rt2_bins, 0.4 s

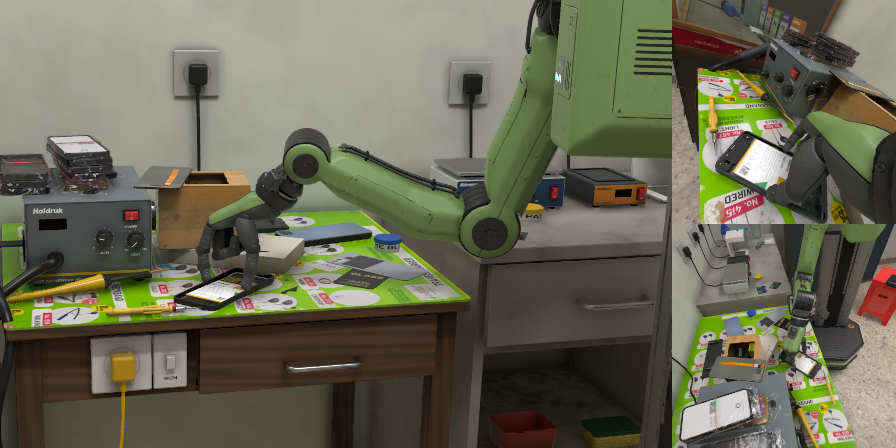R 555 -242 24, 10 16 -98, 85 -52 0, 38, tips 15 10 125, 15 82 125, 6 45 63, -10 43 56. Camera 461 1363 527, -4 -97 -25, -100 3 3

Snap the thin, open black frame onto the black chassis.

0 128 128 124 128 128 128 194 128 128 128 128 128 128 128 128 128 128 128 128
